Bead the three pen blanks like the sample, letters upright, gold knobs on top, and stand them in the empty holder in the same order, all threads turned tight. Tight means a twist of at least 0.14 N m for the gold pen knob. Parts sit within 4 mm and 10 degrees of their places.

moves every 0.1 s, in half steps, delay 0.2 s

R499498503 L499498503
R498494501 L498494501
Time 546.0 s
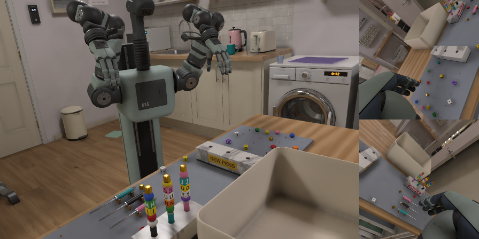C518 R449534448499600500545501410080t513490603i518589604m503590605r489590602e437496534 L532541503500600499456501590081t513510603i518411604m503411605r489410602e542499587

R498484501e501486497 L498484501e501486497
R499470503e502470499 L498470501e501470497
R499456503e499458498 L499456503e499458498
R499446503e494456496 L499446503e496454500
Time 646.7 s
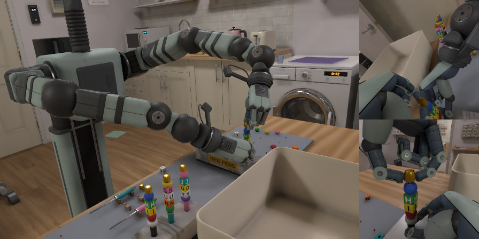C518 R539586419546567558578500438002t512528604i514548605m505537557r492535550e428534409 L540566419474597500502500600006t514475591i516451592m505463552r492465548e510513502

Lt500502500m500501506
Lm500500505r500500504
Lm500499504r500500503
hold
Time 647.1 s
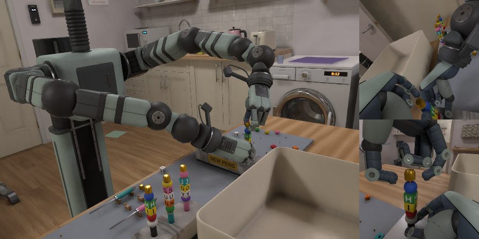C518 R539586419546567558578500438002t512528604i514549605m505537557r492535550e428534409 L540566419474597500502500600017t513482591i514440592m505464558r492466552e510513502

L496496502
L497496504500488500500r500500501
L497494504500470500500
L498494505500444500500
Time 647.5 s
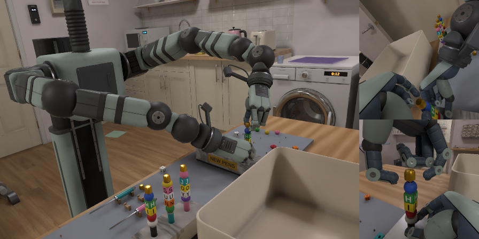C518 R539586419546567558578500438002t512528604i514549605m505537557r492535550e428534409 L540566419474597500502500600017t514481591i514440592m505463562r492466555e510513502

L498496505502418499500
L496496506502404499500
L495496504501398497500
L497498504501398497500e467480469
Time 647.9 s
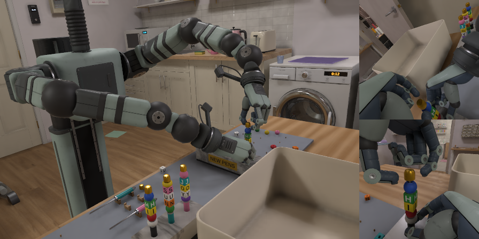C518 R539586419546567558578500438002t512528604i514549605m505537557r492535550e428534409 L540566419475596491464500593017t514481591i514440592m505463562r492466556e511503509

L497498504501398497500
L497500504502398499500
L496500502501398497500
L496502502501408497500t501497500i501503500
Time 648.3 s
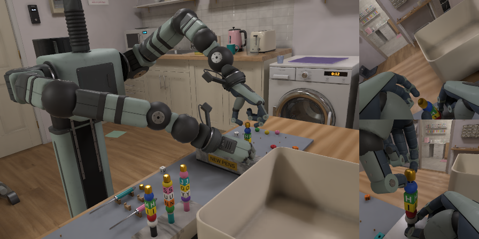C518 R539586419546567558578500438002t512528604i514549605m505537557r492535550e428534409 L540566419488597477410500543017t514481591i514440592m505463562r492466556e504497505

L494504501500428500500t500497499i500503499r500500499
L494504501500456500500t500499500i500502500r499500500
L495502503500480500500t500500499i500502499r499500500
Lt501496499i501505499m500500499r500500499
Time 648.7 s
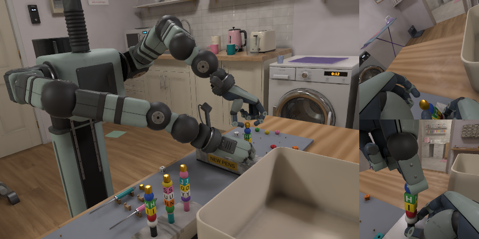C518 R539586419546567559578500438002t513528604i514549605m505537557r492535550e428534409 L540566419505597474402500480014t514480591i514442592m505463562r492466555e490504486

Lt500499500i500501500m500500501r501500500
Lt500498499i500503499m499500500
L499500503t500500501i500501501m500500501r500500501
Lt500497501i500504501
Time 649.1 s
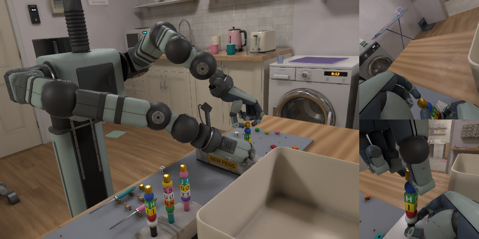C518 R539586419546567558578500438002t513528604i514549605m505537557r492535550e428534409 L540566419507597475404500471010t514477590i515445591m505463562r491466555e487507482

L498500501t500496501i500504501
Lt500496500i500505500
L499498503500514500500t500496500i501505500
L502498504500538500500i501505500
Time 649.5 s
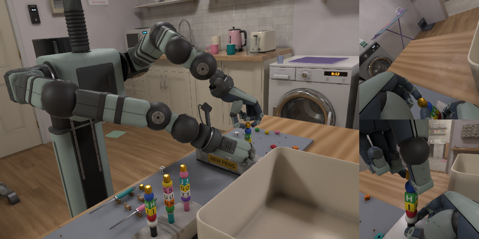C518 R539586419546567558578500438002t513528604i514549605m505537557r492535550e428534409 L540566419507597475404500471007t514475591i515448592m505464562r492466556e487507482

L503496505500562500500t500502499i500501499
L502496504498582501500t500499498i500503498m500500499r500500499
L498498501498594501500t501495496i501506496m500500497r500500497
L498498501498596501500t501491496i502508495
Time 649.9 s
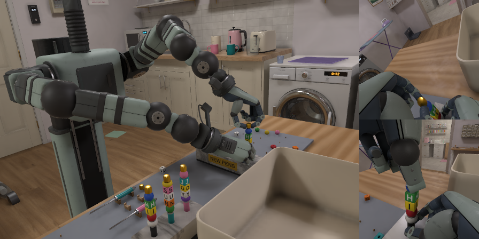C518 R539586419546567558578500438002t513528604i514549605m505537557r492535550e428534409 L540566419501597475400500496003t514473591i515452592m505464562r491466556e494501491

L499498498499598503500m500500497
L498496496499598503500t501491497i502509496m500500497r500500498
L496496495498598501500r500500498
Ri500495499 L496496495497598499500m500500497r500500498
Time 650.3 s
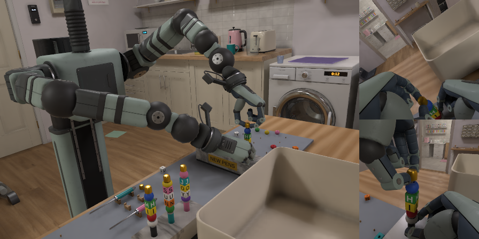C518 R539586419546567558578500438002t512528604i514549605m505537557r492535550e428534409 L540566419484597480421499561001t515472590i516453591m505463559r492466553e507498508

Rt501507498i500494498m500500499 L494496496497590499500t501491496i499510495r500500498
Rt502508498r500500499 L493498499498576501500t502491496i499510494m500500497r500500498
Rt502509498i501493498m500500498 L494498501498552501500t501495498i498505497m500500499r500500499
Rt502511497i501493498m500500498r500501498 L494498501500524500500t501500500i501499500m500500501r500500501
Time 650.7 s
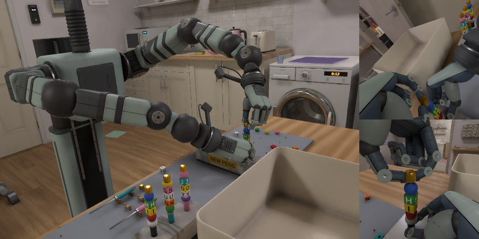C518 R539586419546567558578500438002t512528604i513548605m505537557r492535550e428534409 L540567418475597495479500598000t514471590i519454592m506463556r492466551e511507507

Rt502512496m500500498 Lt500502500i502497501m500500502
Ri501493497m500500498r500501498 Lt500503500i502497501
Li501498500
Rm500500498 Lt501502500i501497500m500500501
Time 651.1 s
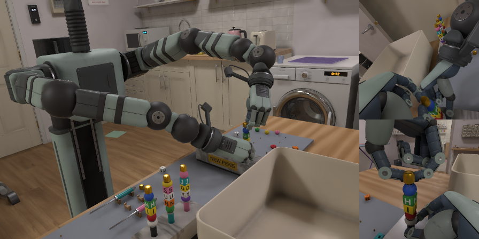C518 R539586419546567558578500438002t512527605i513547605m505537555r492536548e428534409 L540567418474597500503500600000t513471590i518454592m506463556r492466551e510513502

Lt501506502i500493500m500500502r500500501
Lt502511501i498490500m500500503r500500503
Lt501513500i496490500m500500504r500500503
Rt501507498i501494498 Lt501507500i497493500r500500503
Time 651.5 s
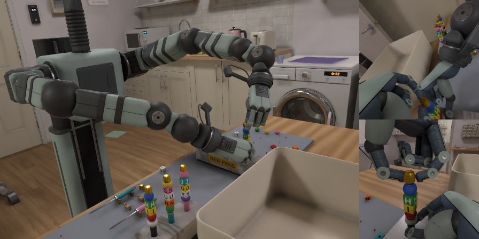C518 R539586419546567558578500438002t512528604i513547605m505537553r491536547e428534409 L540566418474597500502500600004t513474590i519451592m505463557r492466551e510513501

Rt501504499i500496499m500500501r500500501 Lt500500499i497496500m500500503r500500502
Rm500500503r500499502 Lt500496500i498499500
Ri501496499 Lt500497500
Rm500500503r500499502 L497496504
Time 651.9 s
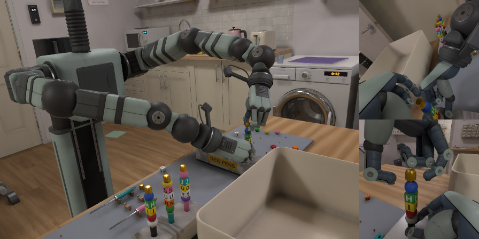C518 R539586419546567558578500438002t512529604i513549605m505537553r491536547e428534409 L540567418474597500502500600020t514484591i516441592m505464561r492466555e510513502

L497496504500488500500
L497496504500470500500
L495494504500444500500
L498494505500418500500e501450539
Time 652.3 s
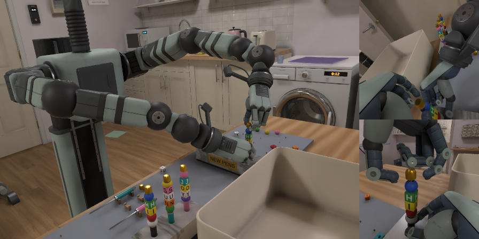C518 R539586419546567558578500438002t512528604i514549606m505537556r492535550e428534409 L540566418474597500499500600017t514481590i514440592m505464562r491466555e510512503

L498496505502404499500
L498498505501400497500
L497498504501398497500
L497498504501396497500
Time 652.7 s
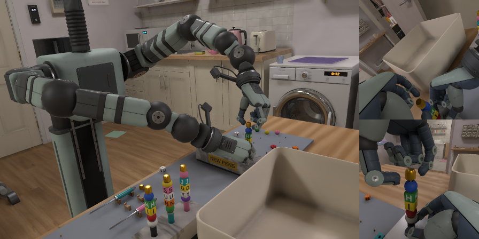C518 R539586419546567558578500438002t513528604i514549606m505537556r492535550e428534409 L540566419477596486447499585017t514481591i514441592m505464562r491466555e510501510

L495498503501398497500
L496500502501398497500
L496502500502408499500t500497500i500503500
L494504501502428499500t500499499i500502499
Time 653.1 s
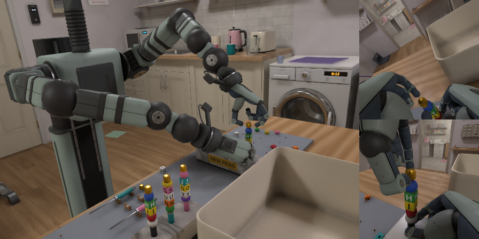C518 R539586419546567558578500438002t513528604i514549606m505537556r492535550e428534409 L541566419493596475403500526017t514481591i514441592m505464562r491466555e501497501

L492504502500456500500t500496499i501505498m500500498r500500499
L495502503500480500500t500499500i500501500m499500500r500500501
Lt500499500i500502500r500500501
Lt500496499i500505499m500500499r500500499
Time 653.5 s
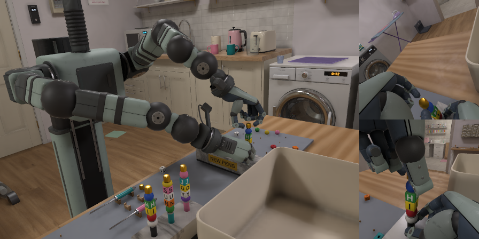C518 R539586419546567559578500438002t513528604i514549606m505537556r492535550e428534409 L540566419507597475404500474014t514479590i514443591m505464562r491466555e488506483

L497500504t500501500i500500501m500500501r500499500
Lt500498501i500502501r500499500
L498498501t500497501i500504501m500500501r500500501
L500498500
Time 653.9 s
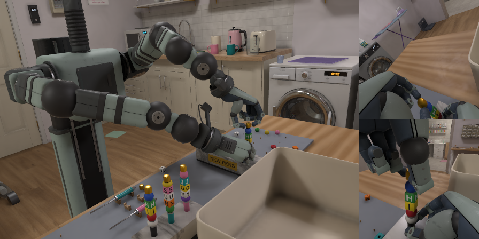C518 R539586419546567558578500438002t513528604i514549606m505537556r492535550e428534409 L540566419507597475404500471009t514477590i515447591m505464561r491466555e486507482

Lt501496500i501505500
L500500504500514500500t501497500i501505500
L500498504500538500500t500502500i500505500
L503496505498562501500t500500499i500502499
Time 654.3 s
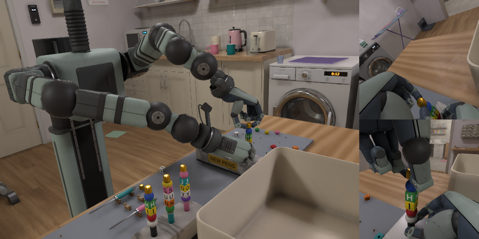C518 R539586419546567558578500438002t513528604i514549606m505537556r492535550e428534409 L541566419507597475404500471005t514474591i515450592m505464562r491466556e486508481

L502498504498582501500t501496497i501504497m500500498r500500498e578466589
L498498501498592501500t501490495i502506495m500500497
L497498499498596501500i502507495r500500497
L499496498498598501500t500490497i501509496m500500497
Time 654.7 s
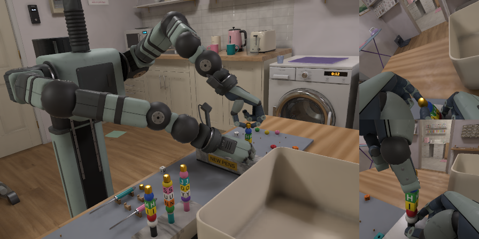C518 R539586419546567558578500438002t513529604i514549606m505537556r492535550e428534409 L541566419497597475401500513004t515475590i515453592m505464562r491466555e498499496

L499496498498598501500m500500497r500500498
L499496498498598501500t501491497r500500498
L496498497498598501500i502509495m500500497r500500498
Rt500505499i500494498 L496498497498590501500t501493496i501507496r500500498
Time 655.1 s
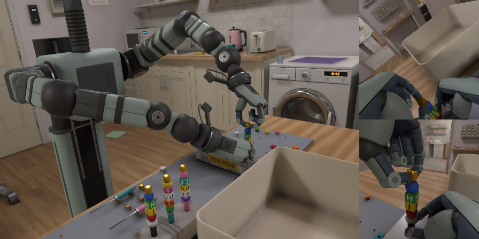C518 R539586419546567558578500438002t513528604i514549606m505537556r492535550e428534409 L540566418481597483433500574001t514472590i515453591m505464558r492466553e509500510

Rt501507498i501494498 L495498498498576501500t502491496i502508496m500500497r500500498
Rt501508498i501493498m500500499r500500499 L493498499500550500500t501496498i501504498m500500499r500500499
Rt501510497m500500498r500501498 L494498501500524500500t500501500i499500500m500500502r500500501
Rt501511497i501492497 Li498499500m500500502
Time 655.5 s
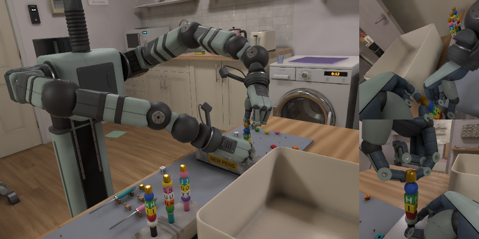C518 R539586419546567558578500438002t512528604i513548605m505537556r492535550e428534409 L540566418474597497491500600000t514471590i516455591m505464555r492466550e511510504

Rm500500498 Lt500501500i499499500
Rt502507498i501494498 Lt501501500i500499500
Rt501505499i500497499 Lt501501500i500498499
Rm500500501r500499501 Lt501505500i499494499m500500501
